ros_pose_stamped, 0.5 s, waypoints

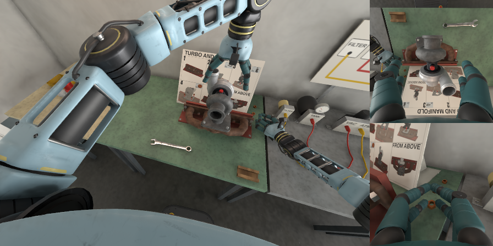R 654 -298 45, 87 43 -24, 44 -90 0, 0, tips 19 -8 131, 19 5 131, -19 15 131, -19 -14 131. L 530 -45 348, 1 1 -100, 9 100 1, 112, tips 19 66 131, 19 -66 131, -19 -66 131, -19 66 131. Base. Head 11 54. Camera 127 12 633, 57 12 -81, 20 -98 0
right_pose: {position: {x: 0.6539, y: -0.2980, z: 0.0452}, orientation: {x: -0.768, y: -0.176, z: -0.600, w: 0.139}}
right_gripper: {position: 0.0000}
right_thumb: {thumb_x: 0.0186, thumb_y: -0.0077, thumb_z: 0.1308}
right_index: {index_x: 0.0186, index_y: 0.0050, index_z: 0.1309}
right_middle: {middle_x: -0.0186, middle_y: 0.0153, middle_z: 0.1306}
right_ring: {ring_x: -0.0186, ring_y: -0.0143, ring_z: 0.1307}
left_pose: {position: {x: 0.5302, y: -0.0446, z: 0.3480}, orientation: {x: 0.047, y: 0.999, z: 0.003, w: 0.006}}
left_gripper: {position: 0.1117}
left_thumb: {thumb_x: 0.0185, thumb_y: 0.0658, thumb_z: 0.1314}
left_index: {index_x: 0.0186, index_y: -0.0659, index_z: 0.1314}
left_middle: {middle_x: -0.0186, middle_y: -0.0662, middle_z: 0.1309}
left_ring: {ring_x: -0.0186, ring_y: 0.0662, ring_z: 0.1311}
base: {forward: 0.0000, left: 0.0000, turn_left: 0.000}
head: {pan: 0.200, tilt: 0.943}

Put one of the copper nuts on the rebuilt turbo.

right_pose: {position: {x: 0.5592, y: -0.2761, z: 0.2148}, orientation: {x: -0.762, y: -0.205, z: -0.592, w: 0.163}}
right_thumb: {thumb_x: 0.0186, thumb_y: -0.0054, thumb_z: 0.1293}
right_index: {index_x: 0.0186, index_y: 0.0020, index_z: 0.1287}
right_middle: {middle_x: -0.0186, middle_y: 0.0098, middle_z: 0.1289}
right_ring: {ring_x: -0.0186, ring_y: -0.0090, ring_z: 0.1291}
left_pose: {position: {x: 0.5298, y: -0.0448, z: 0.3483}, orientation: {x: 0.047, y: 0.999, z: 0.003, w: 0.006}}
left_index: {index_x: 0.0186, index_y: -0.0658, index_z: 0.1315}
left_middle: {middle_x: -0.0186, middle_y: -0.0666, middle_z: 0.1307}
left_ring: {ring_x: -0.0186, ring_y: 0.0667, ring_z: 0.1307}
